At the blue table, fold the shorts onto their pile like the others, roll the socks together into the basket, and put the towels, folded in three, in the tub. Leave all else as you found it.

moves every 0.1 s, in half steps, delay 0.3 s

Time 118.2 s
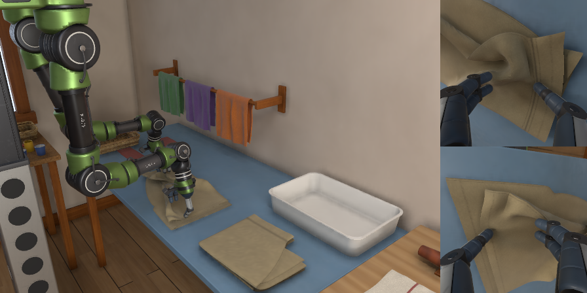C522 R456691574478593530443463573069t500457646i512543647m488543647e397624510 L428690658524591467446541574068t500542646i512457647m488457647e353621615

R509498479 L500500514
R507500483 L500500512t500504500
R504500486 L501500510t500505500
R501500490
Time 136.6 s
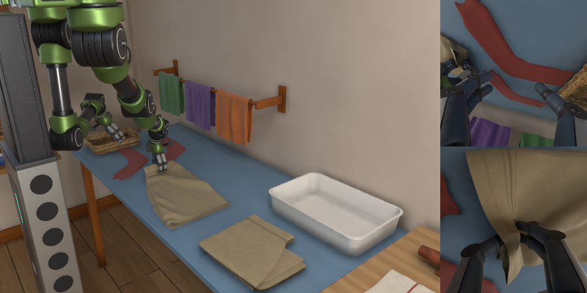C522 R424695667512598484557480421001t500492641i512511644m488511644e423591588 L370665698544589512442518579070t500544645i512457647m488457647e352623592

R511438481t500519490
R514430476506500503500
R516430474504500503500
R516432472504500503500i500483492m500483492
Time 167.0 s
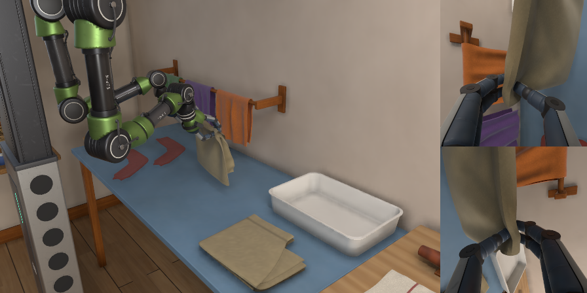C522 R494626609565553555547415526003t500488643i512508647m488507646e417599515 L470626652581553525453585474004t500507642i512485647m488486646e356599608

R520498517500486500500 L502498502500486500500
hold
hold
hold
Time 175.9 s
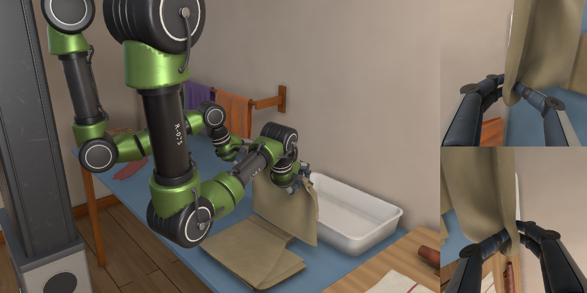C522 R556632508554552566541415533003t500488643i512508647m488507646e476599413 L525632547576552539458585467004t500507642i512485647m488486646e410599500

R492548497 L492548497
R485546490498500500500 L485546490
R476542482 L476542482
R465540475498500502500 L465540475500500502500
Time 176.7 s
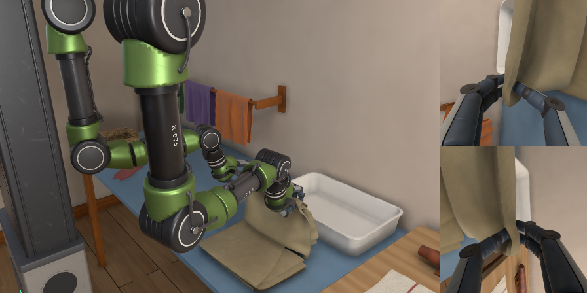C522 R550649505554553566542416534003t500488643i512508647m488507646e472599409 L519649544576553539458584467004t500507642i512485647m488486646e404599497

R464536472497500504500 L464536472
R464536470497500504500 L462534470495500503500
R464532470495500503500 L462534470497500504500
R464530470495500505500 L464530472497500506500
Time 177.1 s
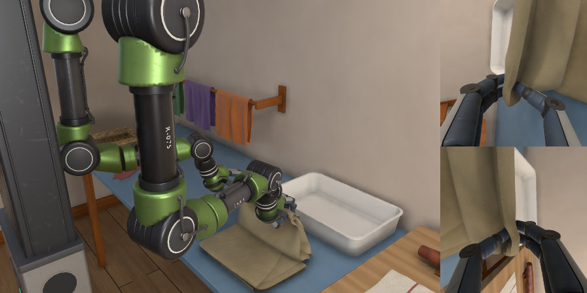C522 R544655500553555565544417535003t500488643i512508647m488507646e468599404 L513655539575555538456583465004t500507642i512485647m488486646e398599495

R466526473 L465528475497500506500
R473522478497500504500 L473520480
R478516483 L478516483495500503500
R487508490 L487508490498500502500
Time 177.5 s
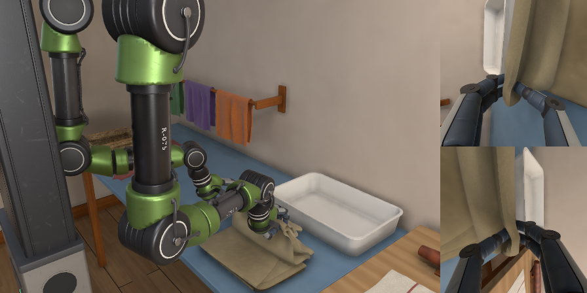C522 R538661496552558563546419536003t500488643i512508647m488507646e465598400 L507661534573558537454581464004t500507642i512485647m488486646e394598494

R493504495500498502500
hold
hold
hold
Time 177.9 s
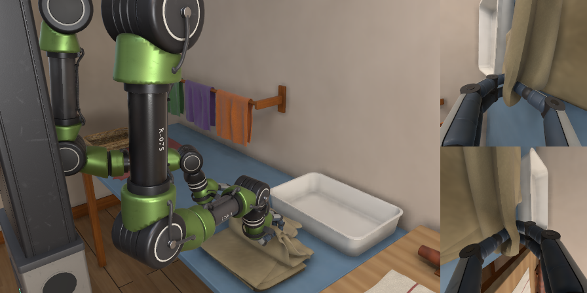C522 R535663494551559563547420537003t500488643i512508647m488507646e464598398 L504663532572559536453580463004t500507642i512485647m488486646e392598494

hold
R493502495498500500500 L493502495498500500500
R485508490496500501500 L485508490498500502500
R476516482493500503500 L476518482495500503500
R471522478495500505500 L471522480495500505500
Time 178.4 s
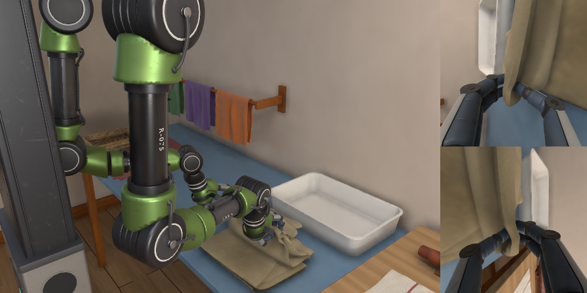C522 R535663494550559563547420537003t500488643i512508647m488507646e464598398 L504663532572559536453580463004t500507642i512485647m488486646e392598494

R469526475495500507500 L467526477495500507500
R469528477495500507500 L467526477495500507500
R469528477493500507500 L469528477493500507500
R469530477493500507500 L469530477493500507500
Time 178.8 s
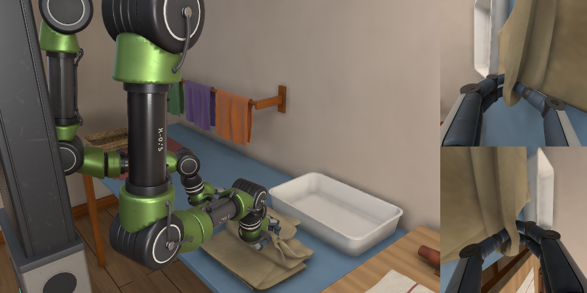C522 R531667490549562561549423540003t500488644i512508647m488507646e462598396 L500667529570562534451578461004t500507642i512485647m488486646e389597493

R471530478495500507500 L469532477493500507500
R473530480495500507500 L471532480495500507500
R473532480495500507500 L473532480493500507500
R473532480493500509500 L473532480493500509500
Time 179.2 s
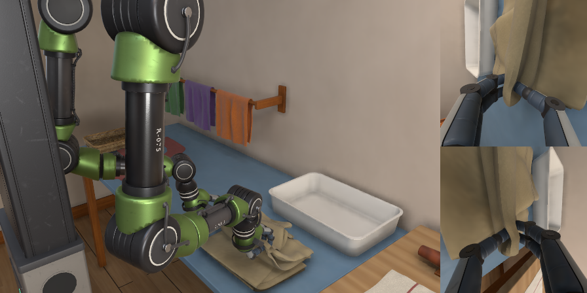C522 R526673487546567558553426542003t500488644i512508647m488507646e461597394 L495673525568567532447574458004t500507642i512485647m488486646e387597493

R473534478493500509500 L473534480493500509500
R473534480493500509500 L473532480493500509500
R475534480493498507500 L475532480495500507500
R478530483495498507500 L476530482495500507500
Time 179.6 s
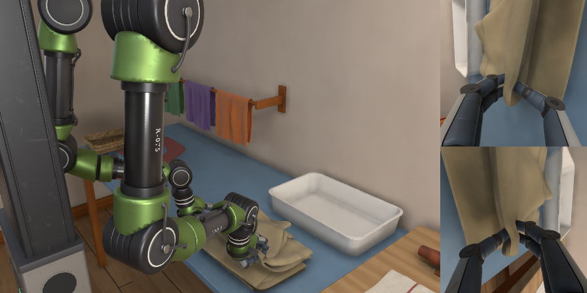C522 R521678483543571556556431545003t500488644i512508647m488507646e461597393 L490678522564571529444569455004t500507642i512485646m488486646e386597493

R482524485495498507500 L482524485495500505500
R487518490 L487518490
R491510493i500477488 L493510495
L494504497498500502500
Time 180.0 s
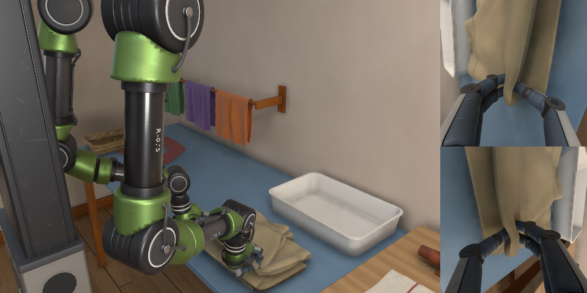C522 R517684480540575554559435547003t500488644i512508647m488507646e461597393 L486684519561574527441566453004t500507642i512485646m488486646e386597493

hold
hold
hold
hold
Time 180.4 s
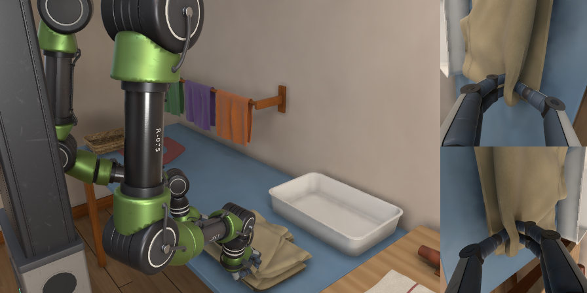C522 R516685479539575553560436548003t500488644i512508647m488507646e461597393 L485685518561575526440564452004t500507642i512485646m488486646e386597493

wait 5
R498498500
R498496500t500516492i500487493m500489494 L498498500t500489494i500513494m500512494
Rt500494500i500509499m500511500 L498496498t500511502i500495499m500494500
R498494498t500477502i500526500m500527501 L498494498t500528504i500480500m500479501
R498494498t500473502i500529500m500530501 L498494498t500531503i500477500m500476501
Rt500475501i500525500m500524500 L500494500t500527501i500480500m500479500
R498494500t500489500i500511500m500511500 L498496500t500517500i500491500m500491500
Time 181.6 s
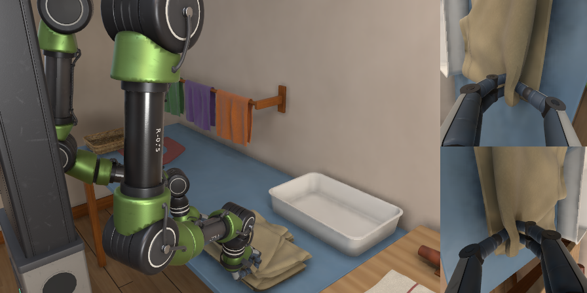C522 R516685479539576553560436548009t500485643i512511646m488511645e461597393 L485685518560575526440564452011t500512643i512484646m488484646e385597493

Rt500493500m500503500 L496498499t500515500
R498496500t500495500
R500496500t500495501i500499500 L496500497t500512501m500501500
R498494500 L496500497t500511501
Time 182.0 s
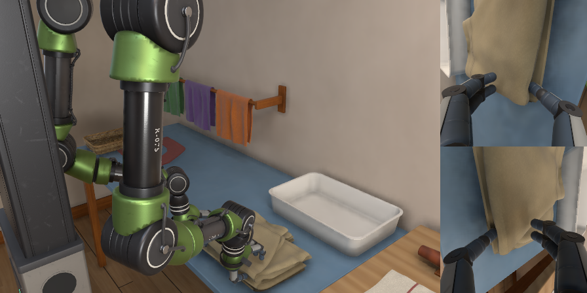C522 R516684479538576553560436548057t500463645i512538647m488538646e461597392 L485683518561575526440564452055t500534644i512463646m488462647e385597493

L494498497t500511501
R498496500
R500494500t500501500 L494498497t500510501
Rt500503500
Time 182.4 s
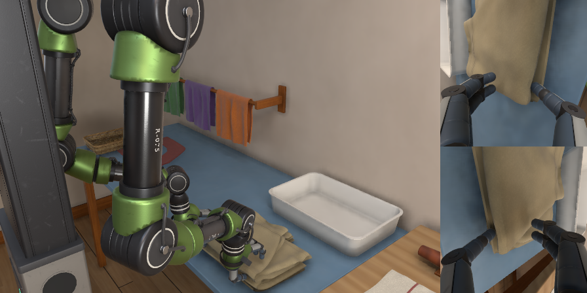C522 R516683479538576553560436548061t500460646i512537647m488537647e461597392 L486683518561575526440564452058t500538645i512462646m488463647e385596493

R498494498 L496498497t500507501
R487494492 L487498492
R476494482 L478494485t500495500
R464492472 L463492474t500492499
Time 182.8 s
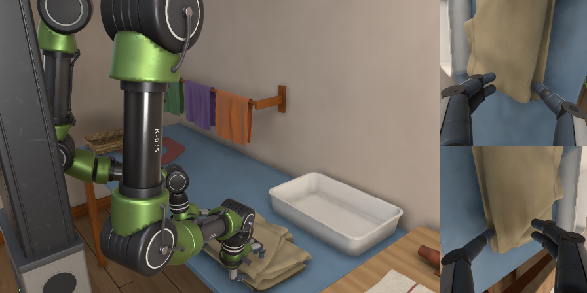C522 R516682479538576553560436548060t500460646i512537647m488537647e461597392 L485682518560576526440564452065t500545646i512462646m488463647e384596493

R456488467 L456488467t500492499
R460484472 L460484470
R469480479 L471480478
R484476488 L484476488
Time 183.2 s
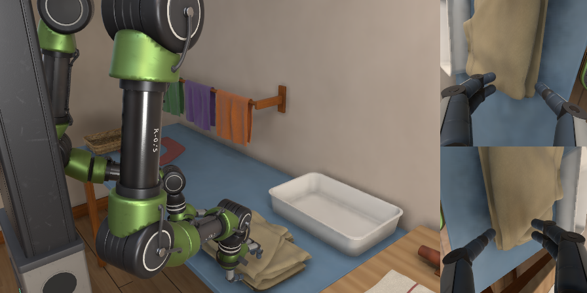C522 R512681476538576553560436548059t500461646i512537647m488537647e458595386 L481681515560576526440564452062t500542646i512462646m488463647e379595493

R491470493 L491470493
R495462495 L494462497
R496454497 L496454497
R498446500 L498446498
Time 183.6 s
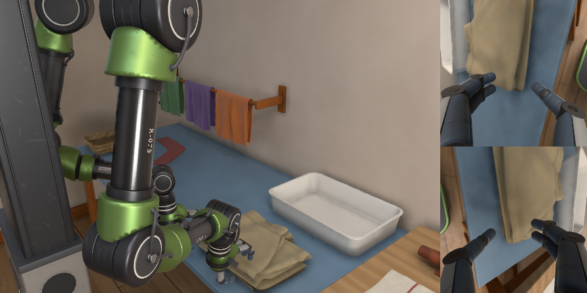C522 R507678473539575553560436548059t500461646i512537647m488537647e457594381 L476678511560575526440564452059t500539645i512462646m488463647e373593493

R498440498 L498440498
R498438498 L498438498
R498440500 L498440498
R498450500 L500448500
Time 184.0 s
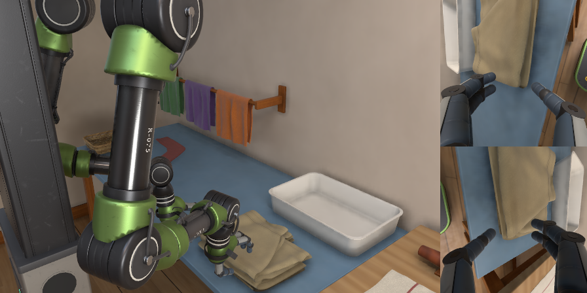C522 R506670472538576553560436548059t500461646i512537647m488537647e455592378 L475670511560575526440564452059t500539645i512462646m488463647e370592493

R500460500 L500460500
R500476500 L500476500
R500488500500502500500
hold
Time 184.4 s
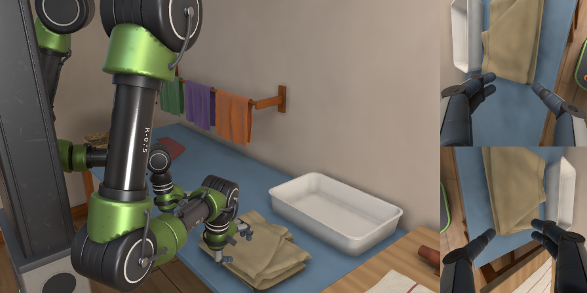C522 R506660472538576553560436548059t500461646i512537647m488537647e454592376 L475660511560575526440564452059t500539645i512462646m488463647e368591493

hold
R500500500
hold
hold
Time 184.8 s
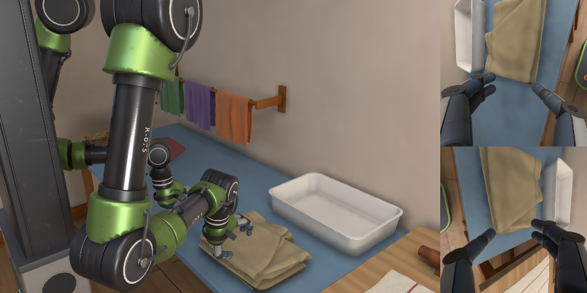C522 R506658472539576553560436548059t500461646i512537647m488537647e454591376 L475658511560575526440564452059t500539645i512462646m488463647e368591493

R502500502
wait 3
R500500500500498500500t500504500i500496500m500496500 L510500501502508498500t500496500i500504500m500504500
R502502502498498500500t500505500i500495500m500495500 L520500501505516495500i500503500m500503500
R503504505498496500500t500505500i500495500m500495500 L534500503509526491500t500486498i500510499m500511499
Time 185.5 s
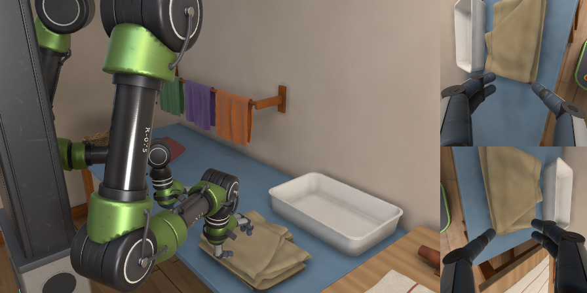C522 R506658472539576553560436548059t500461646i512537647m488537647e455592377 L475658511560575526440564452059t500539645i512462646m488463647e368591493

R503506507496494499500t500505500i500495500m500495500 L544500502512532490500t500497500i500502500m500503500
R503508508496494499500t500504499i500497500m500497500 L548500503514538490500t500488498i500510499m500510499
R503508508496494499500t500512497i500491498m500491498 L548500503514540490500t500505501i500498500m500497500
R505508509496494499500t500504499i500497499m500497499 L546500503514540490500
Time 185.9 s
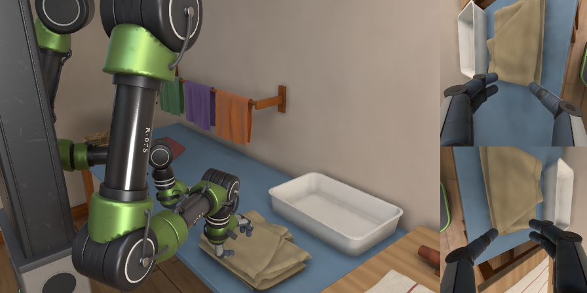C522 R507658473538576553559436550049t500466646i512532647m488533647e455592378 L480658511566572521438569463043t500529644i512469646m488470646e370592492

R503506507496494499500t500499500i500500501m500499500 L544500504515540492500i500495501
R503506507496494499500i500503501m500503501 L540500504515540492500
R503506507496494499500m500502501 L538500503515540492500
R503506508498494500500 L534500503515540492500
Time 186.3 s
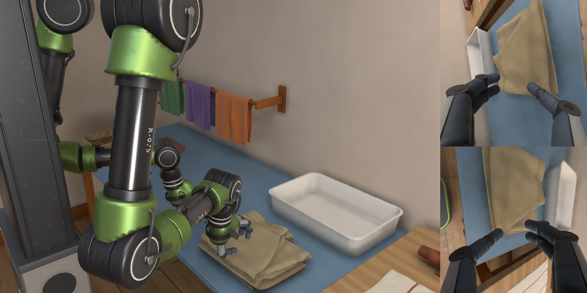C522 R507660475536577552557437553038t500473645i512527646m488527646e456593380 L489658511574567509435574484048t500533645i512468646m488468646e376594492

R503506508498494500500 L534502503517538492500
R503506508496494499500 L532502503519538495500
R503506507496494499500 L530504504519538495500
R503506507496494499500 L527504506519538497500
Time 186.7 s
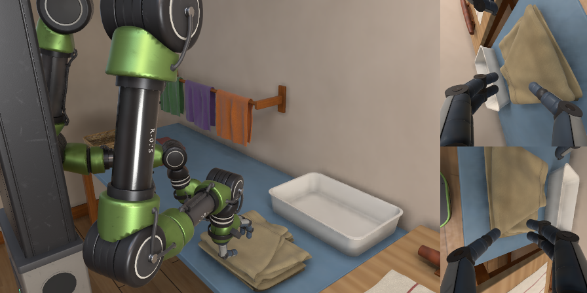C522 R508661476534578552555438557043t500469645i512529647m488529647e457594382 L495658512578563497438578507050t500534645i512467647m488467646e380595492

R503506507496494499500 L525504508519538497500
R503506508496494499500 L523504507519538497500
R503506508496494499500 L521504509520538499500
R503506508 L519506511520538499500
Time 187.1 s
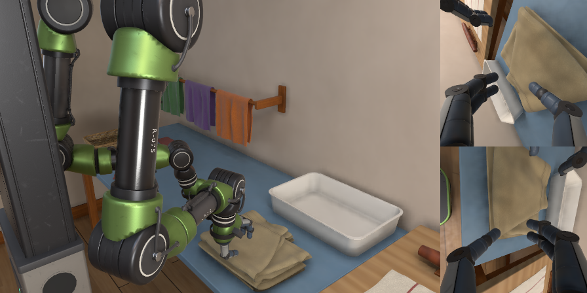C522 R509662477533579551552439560043t500469645i512530647m488529647e459595384 L501659512577562486444577529050t500534645i512467647m488467646e385597492

R503504507496496499500 L516506512520538499500
R503504507496494501500 L514508514520538501500
R503504507496494501500 L514508516520538501500
R503506507496494501500 L512510516522538501500
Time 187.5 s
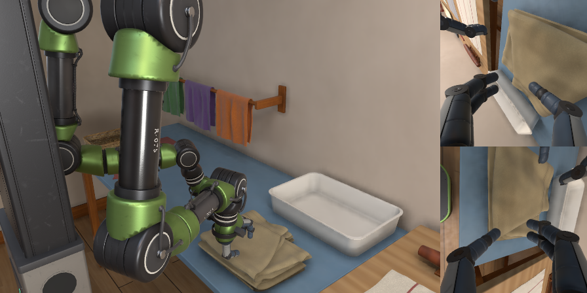C522 R509663479532580551550441563043t500469645i512530647m488529647e460596387 L504660514573563476454573550050t500534645i512467647m488467646e390598493

R503506508496494499500 L510510518522538501500
R503504507496494499500 L507510519524536503500
R501504506496494499500 L507510523524536503500
R501504506496494499500 L506510525523536505500
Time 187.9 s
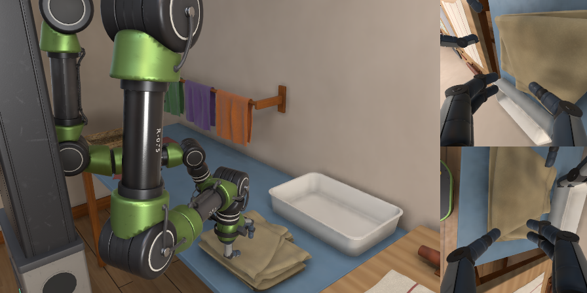C522 R510664480529582550548443566043t500469645i512530647m488529647e461596389 L506662516566567467467565568050t500534645i512467647m488467646e395598494

R503504507496494499500 L504510527523536505500
R503504508498494500500 L504510529523536505500
R503504507498494502500 L502510531523536505500
R501504506496494501500 L499510532523534507500
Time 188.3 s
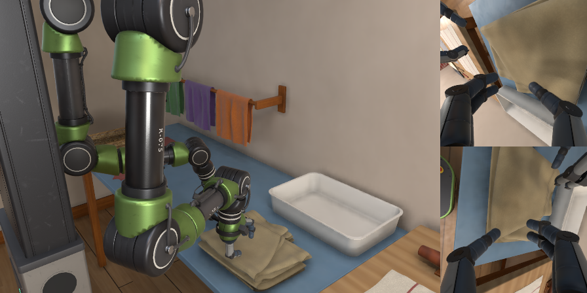C522 R510665481527583549546444569043t500469645i512530647m488529647e463597391 L507664521557574464482554582050t500534645i512467647m488467646e400599495

R503502507496494499500 L499510534523534507500
R503502507496494499500 L498510538525534510500
R503502507496494499500 L498510540525534510500
R501502506 L496508542525534510500
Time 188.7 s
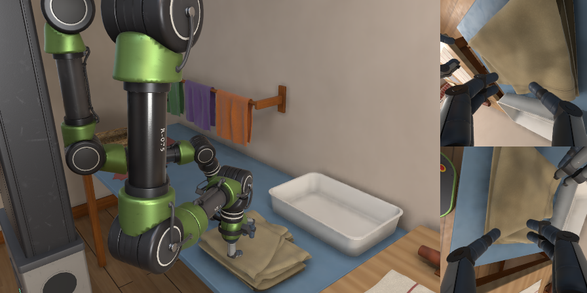C522 R511666483525584548543446572043t500469645i512530647m488529647e464598394 L507666526546581463499542591050t500534645i512467647m488467646e404599497

R501502506496494501500 L496508544525534510500
R501504506496494501500 L495506548525534510500
R503504507496494501500 L495504548525534512500
R503502507496494499500 L495502550527532512500
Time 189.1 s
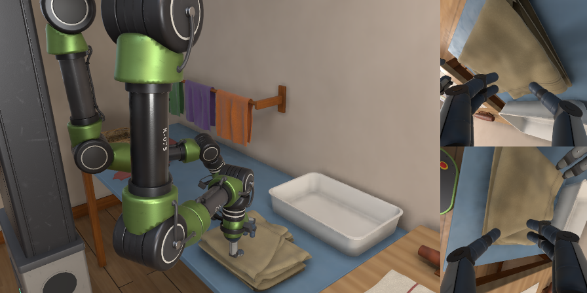C522 R512667484524585547541447574043t500469645i512530647m488529647e465598396 L507668534533588467517529594050t500534645i512467647m488467646e408599499

R503502507496494499500 L495502552527532512500
R501502506496494499500 L494502556526532514500
R501502506496494501500 L494500558526532514500
R503502507 L494498558526532514500
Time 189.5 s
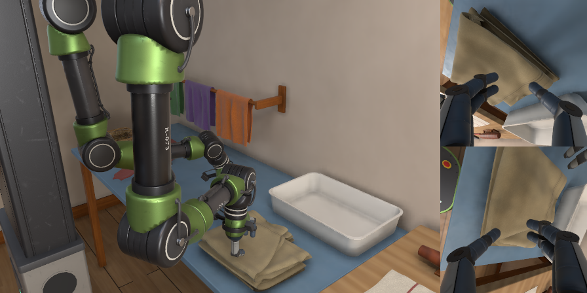C522 R513667485522586546538450577043t500469645i512530647m488529647e466598398 L506669543521595476534516593050t500534645i512467647m488467646e412599501

R503502507498494502500 L494496558526530514500
R503502507498496500500 L492494555524528516500
R501500506496496499500 L493494551522526513500
R501500504496496499500 L496494542519522511500
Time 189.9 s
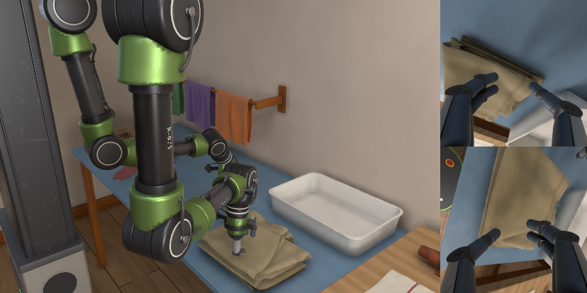C522 R513668487520587544536451580043t500469645i512530647m488529647e468599401 L505669553509599488550506586050t500534645i512467647m488467646e416599504

L495496532515516508500
L497496520
L497498508504504503500
hold
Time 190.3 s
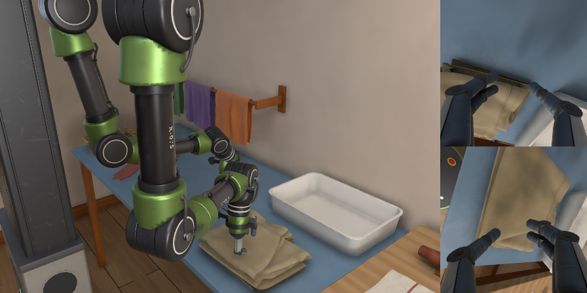C522 R514668488519588543534453581043t500469645i512530647m488529647e469599403 L504669562501600499562501579050t500534645i512467647m488467646e419598505

L498498498
hold
hold
hold
hold
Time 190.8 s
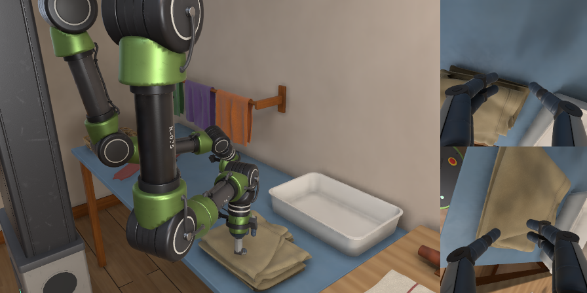C522 R514668488518588543534453581043t500469645i512530647m488529647e469599403 L504668563500600500563500578050t500534645i512467647m488467646e419598506

hold
R496498497
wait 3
B500501500
B500506500
B500517500
B500529500
